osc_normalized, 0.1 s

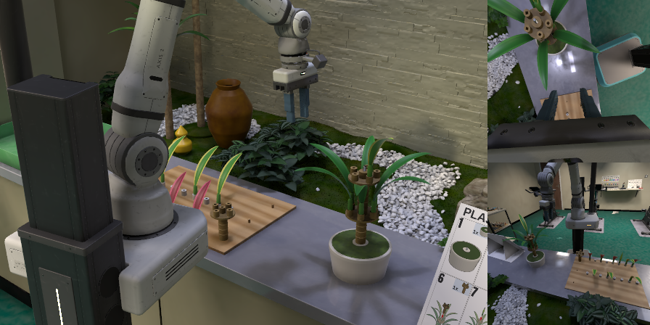R 470 -188 409, -3 -8 -100, -95 31 0, 39. Base. Camera -989 -831 999, 80 44 -41, 47 -88 -2

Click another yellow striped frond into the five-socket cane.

[0.023, 0.168, -0.044, 0.011, -0.005, 0.138, 0.30, 0.000, 0.000, 0.000]
